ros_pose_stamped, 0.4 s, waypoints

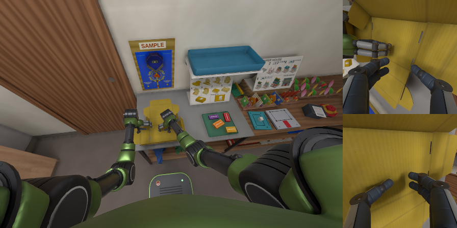R 530 23 807, -1 46 -89, -3 89 46, 32, tips 0 -23 143, 12 26 146, -12 26 146. L 531 146 877, 9 -55 -83, -13 82 -56, 46, tips 0 32 146, 12 -31 147, -12 -31 147. Base. Head -6 57. Camera 97 -6 1726, 54 -5 -84, -10 -99 0
right_pose: {position: {x: 0.5303, y: 0.0235, z: 0.8067}, orientation: {x: -0.017, y: 0.971, z: 0.238, w: 0.001}}
right_gripper: {position: 0.0321}
right_thumb: {thumb_x: 0.0000, thumb_y: -0.0230, thumb_z: 0.1429}
right_index: {index_x: 0.0115, index_y: 0.0260, index_z: 0.1463}
right_middle: {middle_x: -0.0115, middle_y: 0.0264, middle_z: 0.1462}
left_pose: {position: {x: 0.5307, y: 0.1457, z: 0.8775}, orientation: {x: -0.074, y: 0.954, z: -0.290, w: 0.026}}
left_gripper: {position: 0.0457}
left_thumb: {thumb_x: 0.0000, thumb_y: 0.0323, thumb_z: 0.1456}
left_index: {index_x: 0.0115, index_y: -0.0305, index_z: 0.1469}
left_middle: {middle_x: -0.0115, middle_y: -0.0305, middle_z: 0.1469}
base: {forward: 0.0000, left: 0.0000, turn_left: 0.000}
head: {pan: -0.100, tilt: 1.000}

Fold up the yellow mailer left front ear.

right_pose: {position: {x: 0.5251, y: 0.0213, z: 0.7897}, orientation: {x: -0.017, y: 0.970, z: 0.241, w: -0.005}}
right_gripper: {position: 0.0681}
right_thumb: {thumb_x: 0.0000, thumb_y: -0.0598, thumb_z: 0.1453}
right_index: {index_x: 0.0115, index_y: 0.0266, index_z: 0.1463}
right_middle: {middle_x: -0.0115, middle_y: 0.0269, middle_z: 0.1461}
left_pose: {position: {x: 0.4487, y: 0.2135, z: 0.8804}, orientation: {x: -0.070, y: 0.918, z: -0.390, w: 0.030}}
left_gripper: {position: 0.0465}
left_thumb: {thumb_x: 0.0000, thumb_y: 0.0327, thumb_z: 0.1460}
left_index: {index_x: 0.0115, index_y: -0.0305, index_z: 0.1468}
left_middle: {middle_x: -0.0115, middle_y: -0.0305, middle_z: 0.1468}
base: {forward: -0.0001, left: -0.0001, turn_left: 0.000}
head: {pan: -0.098, tilt: 1.000}
